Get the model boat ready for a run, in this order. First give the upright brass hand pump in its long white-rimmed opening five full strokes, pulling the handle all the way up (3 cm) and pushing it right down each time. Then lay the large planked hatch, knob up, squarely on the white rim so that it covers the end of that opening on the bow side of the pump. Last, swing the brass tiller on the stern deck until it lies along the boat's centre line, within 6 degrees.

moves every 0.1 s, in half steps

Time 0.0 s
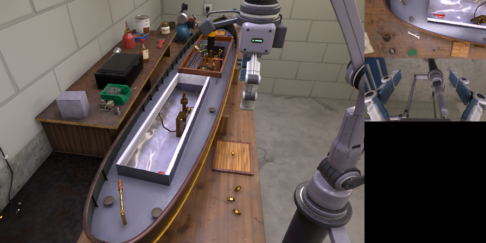C536 R532562361499600500516500599106

R500500500500500500496
R498506512502504501500
R492514535503510504489
R484522557503516506500
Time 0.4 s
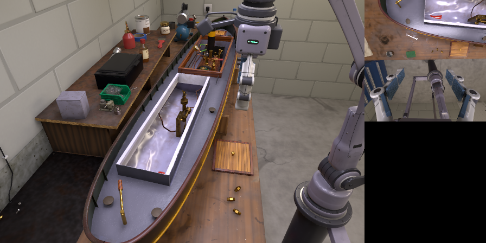C536 R531564365498600501520500598095

R480530576505520507492
R476536588509524509500
R476538592509526509492
R475538594509526509500
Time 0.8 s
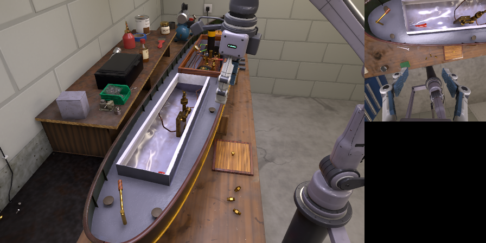C536 R526571383492600506537497593081

R477538595509526509492
R475536594509526509500
R475536594509526509492
R475538594509526509500
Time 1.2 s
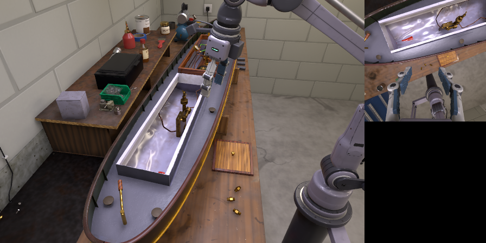C536 R520580406487598514557495582065

R476538592509524509492
R476536592509524509500
R475536594509526509492
R475536594509526509500
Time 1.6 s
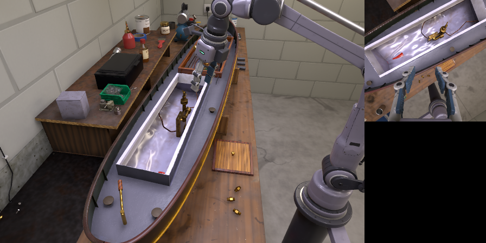C536 R515589427484596523572496570050

R476536592509526509492
R476538592509526509500
R478538593509526509492
R476540592510526510500
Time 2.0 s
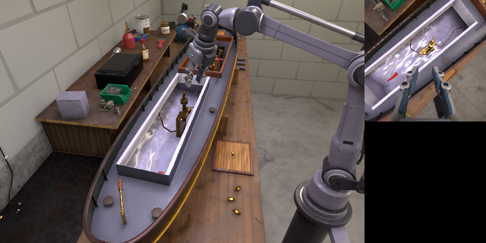C536 R510597448482593532584498554034

R475544589509526509500
R478552580507520508500
R480560569504512505500
R483556550503506502500
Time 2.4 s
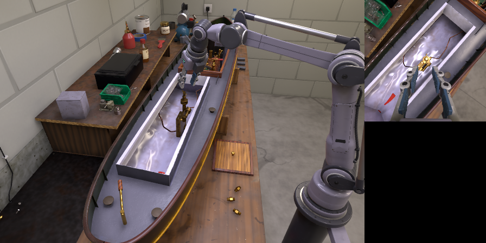C536 R505609464482591538591500542034

R490544531502502501497
R492528514
hold
R500502500
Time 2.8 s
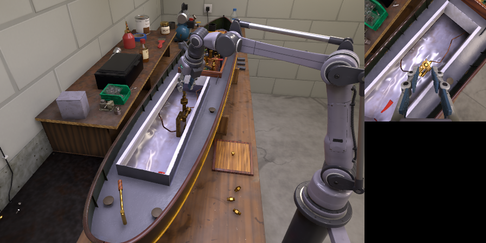C536 R504614467482591538591500542031

hold
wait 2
R499510506
R497522514500500500497
R497528517
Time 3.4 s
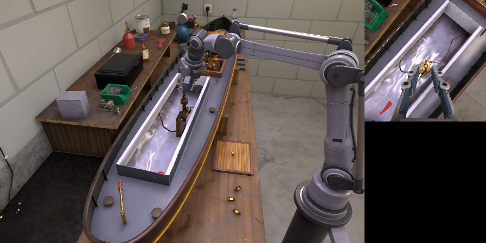C536 R503617468482591538591500542028

R497526514
R496520511
R497512505
R499506502
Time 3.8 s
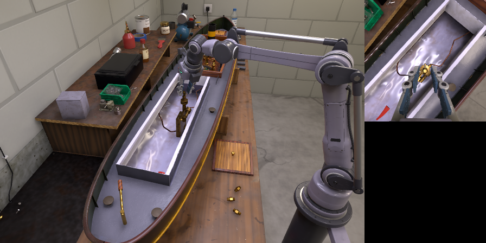C536 R503621471482591538591500542028

R498502499500500500497
hold
R500500500500500500474
hold
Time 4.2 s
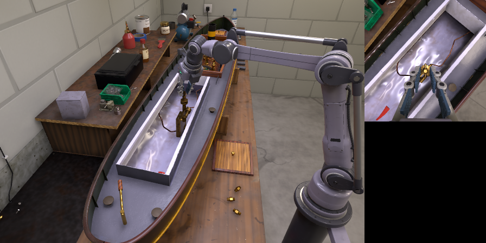C536 R503621471482591538591500542014

hold
hold
hold
hold
R500494500
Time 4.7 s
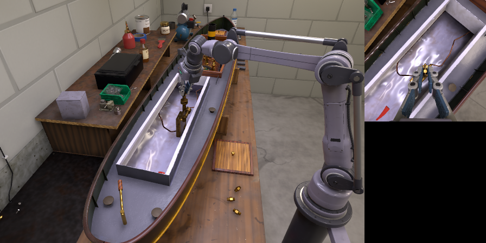C536 R503621471482591538591500542010

R500486500
R500470500
R500458500
R500462500
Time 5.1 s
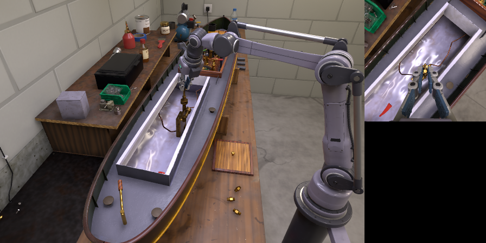C536 R503615471482591538591500542010

R500474500
R500494500
R500510500
R500528500
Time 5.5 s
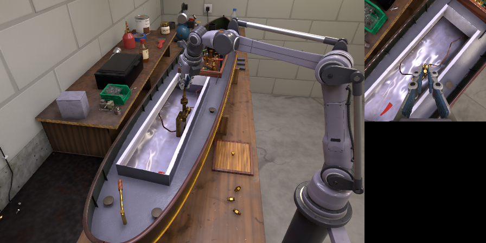C536 R503614471482591538591500542010

R500542500
R500540500
R500528500
R500504500
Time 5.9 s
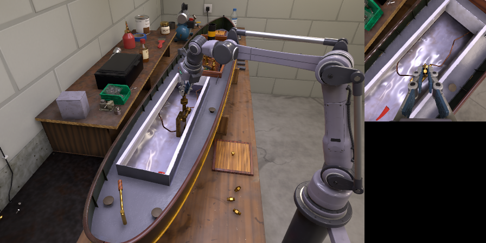C536 R503621471482590539591500542010

R500484500
R500466500
R500456500
R500462500
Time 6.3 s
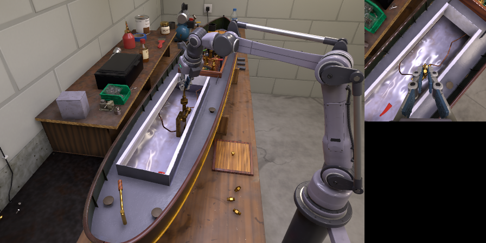C536 R503616471482591538591500542010

R500476500
R500498500
R500510500
R500530500
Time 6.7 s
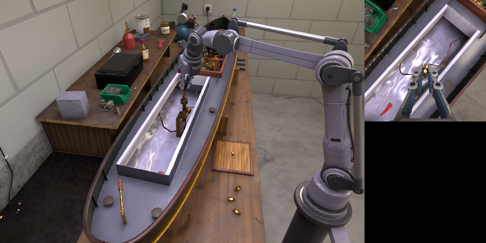C536 R503615471482591538591500542010

R500544500
R500538500
R500526500
R500504500
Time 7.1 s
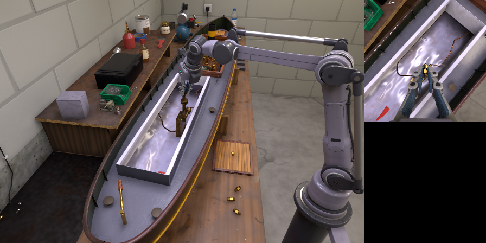C536 R503621471482590539591500542010

R500484500
R500466500
R500456500
R500462500
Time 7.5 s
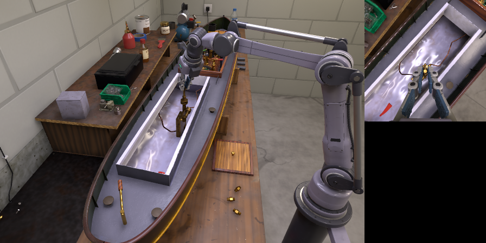C536 R503615471482591538591500542010

R500476500
R500498500
R500512500
R500530500
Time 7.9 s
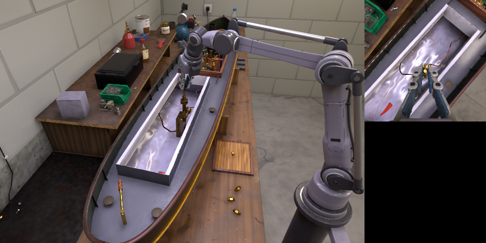C536 R503615471482591538591500542010

R500542500
R500538500
R500526500
R500504500
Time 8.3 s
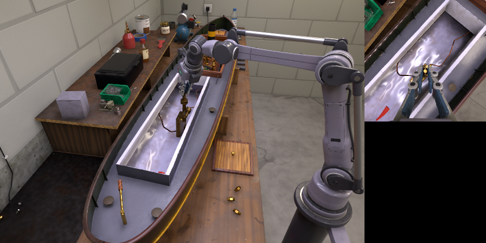C536 R503621471482590539591500542010

R500484500
R500468500
R500458500
R500462500
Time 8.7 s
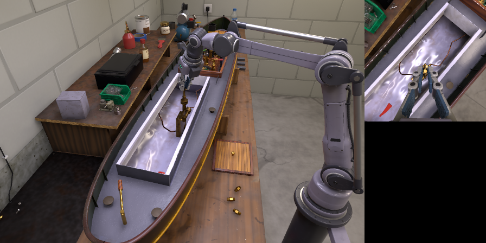C536 R503615471482591538591500542010

R500474500
R500496500
R500512500
R500530500
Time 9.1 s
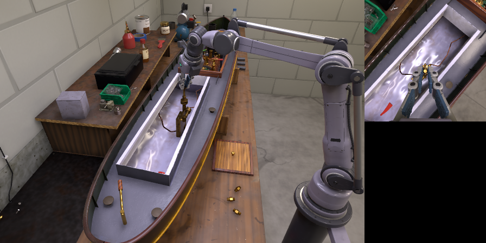C536 R503615471482591538591500542010

R500542500
R500538500
R500526500
R500504500
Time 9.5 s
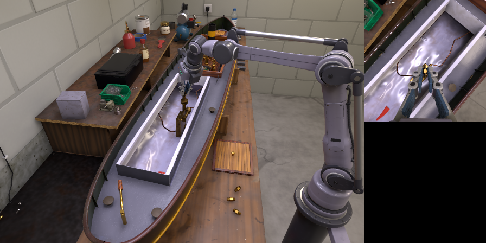C536 R503621471482590539591500542010

R500484500
R500468500
R500458500
R500462500
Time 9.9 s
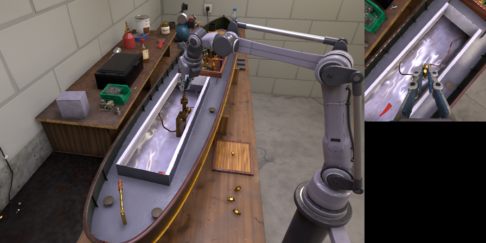C536 R503615471482591538591500542010

R500476500
R500496500
R500512500
R500530500
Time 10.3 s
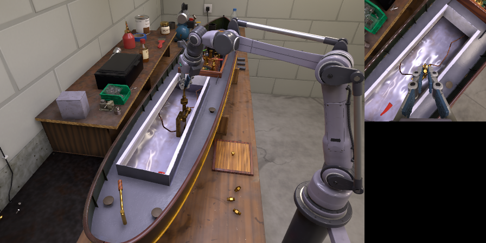C536 R503615471482591538591500542010

R500542500
R500536500
R500526500
R500514500
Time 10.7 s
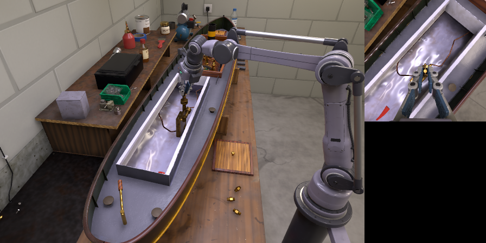C536 R503621471482590539591500542010

hold
hold
R500498500500500500500
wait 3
R500498500
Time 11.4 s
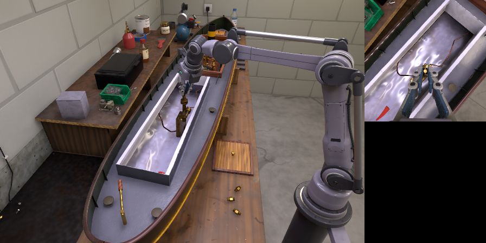C536 R503621471482590539591500542010

hold
hold
hold
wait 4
R500500500500500500522
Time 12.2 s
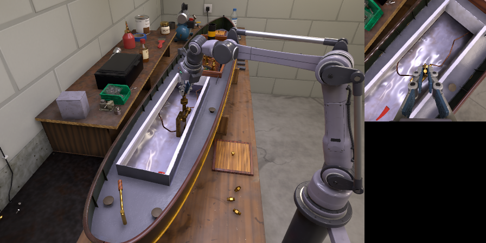C536 R503621471482590539591500542010

hold
hold
hold
R501498498
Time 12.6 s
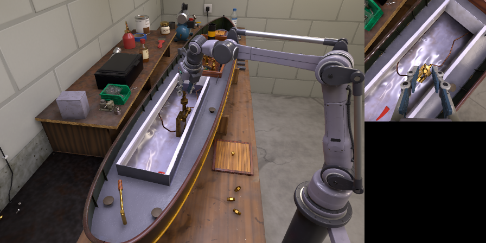C536 R503621471482590539591500542032

R505486491
R512472484
R535464474498498499500
R561462468497494498500
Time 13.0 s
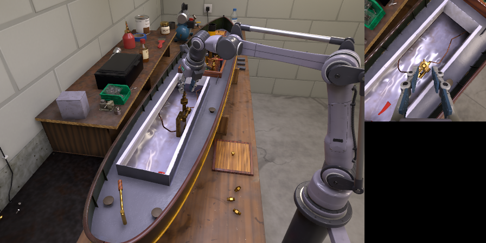C536 R505617468482591539591500542032

R582476468497492498500
R592492471497490498500
R596500471495488497500
R596502471496488495500
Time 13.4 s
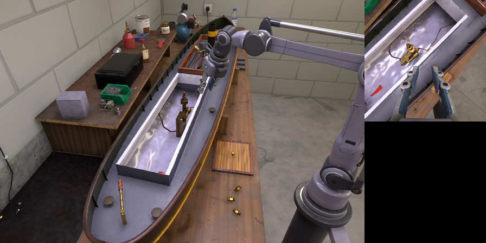C536 R523612462481592535588500548032

R596506471496488495500
R594514472495488497500
R589532472495488497500
R581548474496488495500
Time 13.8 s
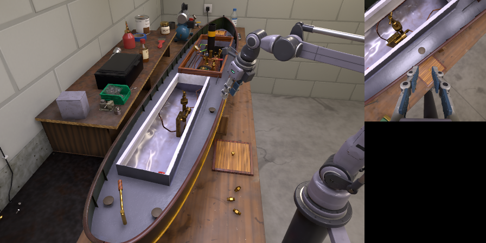C536 R544615456480593530583500556032

R567566478496490495500
R549582482496490495500
R532592488496488495500
R518596492495488497500
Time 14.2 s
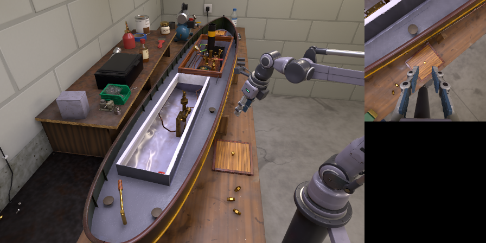C536 R557631451480595526577499563032

R511598492495488497500
R506598494495490497500
R503598495496492495500
R502598497497492496500
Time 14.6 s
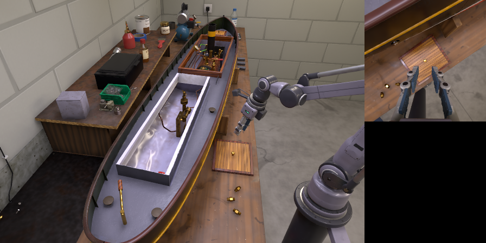C536 R560656450480596520571500570032

R496594500
R493588501
R493568501
R495546502
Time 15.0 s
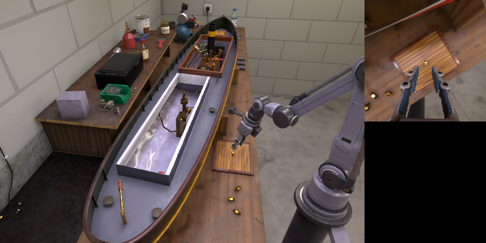C536 R558673450480596520570500572032

R497524501
R500508500
hold
hold
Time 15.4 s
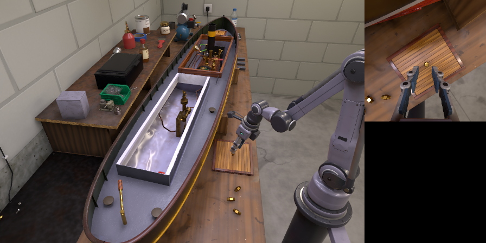C536 R558678450480596520570500572032

R499514506
R497530510500500500497
R494536510
R495534509500500500495
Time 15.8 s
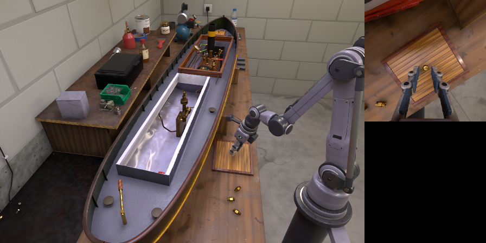C536 R557684452480596520570500572027

R496526507
R498516503
R499506502
hold
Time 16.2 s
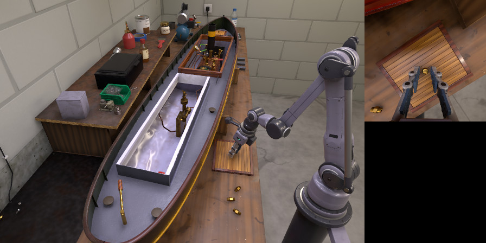C536 R557687452480596520570500572026

R500500500500500500474
hold
hold
hold
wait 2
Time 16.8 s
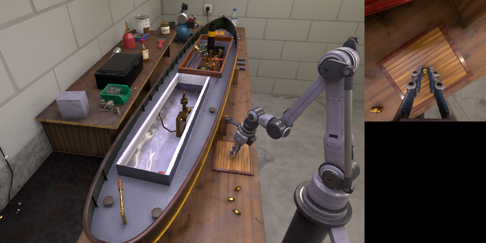C536 R557687452480596520570500572015

R500480500
R505460498
R521440496
R535422494500502500500
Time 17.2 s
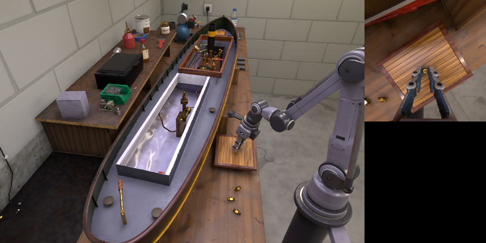C536 R560677452481596519570500572015

R545410493500504500500
R547408499500506500500
R542404512
R532402525502504501500
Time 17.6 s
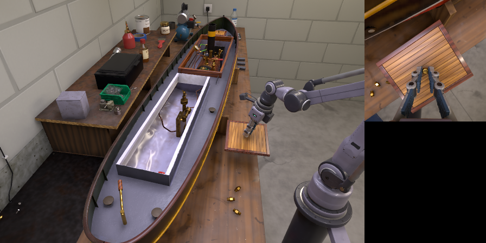C536 R569656453481596519572500569015

R521400537502506501500
R514400545
R513402546500504500500
R510404547500506500500
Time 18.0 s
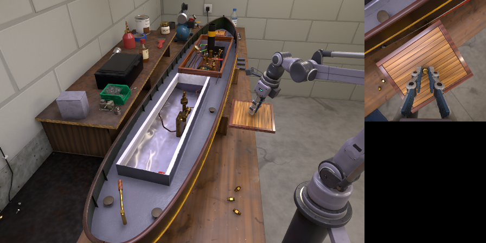C536 R573634462482596520575500566015

R500408553
R487414559502504501500
R465434567
R442456571
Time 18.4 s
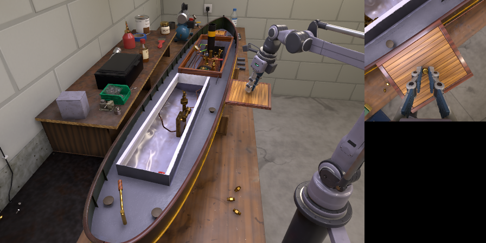C536 R568618476482596521576500564015

R424478570
R416496568500500500500
R412504563
R410504559
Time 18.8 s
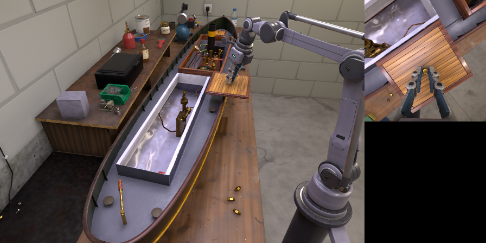C536 R549617490483596520576500564015

R407506551
R404508545
R399510537
R399510533
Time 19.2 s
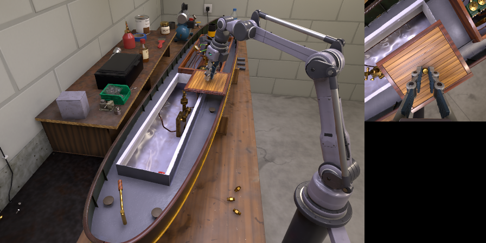C536 R527619500483596520576500564015

R401510529502500501500
R406510528
R427508521
R453504515
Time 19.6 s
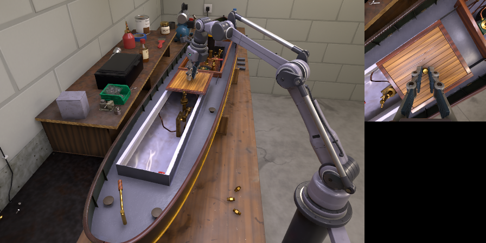C536 R510621504483596521577500564015

R475502509
hold
hold
hold
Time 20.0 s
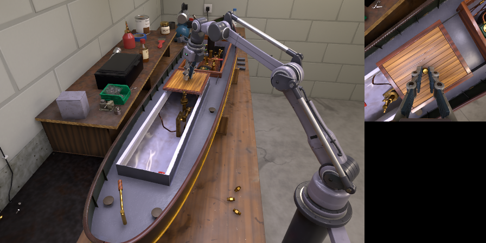C536 R507622505482596521576500564015

hold
R504504500
R506512501
R504512500
R503510499
